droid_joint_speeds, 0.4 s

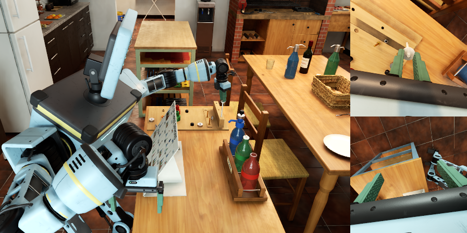R joints 131 57 -72 111 110 -116 -51, 420 -298 360, 0 -1 -100, -94 -34 0, 110. L joints 72 80 -26 62 71 -95 19, 418 750 195, 12 11 -99, 69 -73 1, 20. Torso joints 414. Base. Camera 699 -749 941, -31 80 -50, 93 37 2

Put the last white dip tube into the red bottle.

[0.00, 0.00, 0.00, 0.00, 0.00, 0.00, 0.00, 0.00, -0.04, 0.01, 0.00, 0.01, 0.02, 0.03, 0.01, 1.00, 0.000, 0.000, 0.000, 0.000]
